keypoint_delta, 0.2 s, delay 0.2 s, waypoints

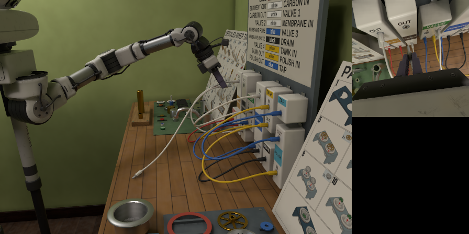R 167 239 1101, 50 87 4, 8 0 -100, 11. Base. Camera 505, -1 31 95, 100 4 0

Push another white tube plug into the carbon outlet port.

R530503502503499491501499512 B500500500
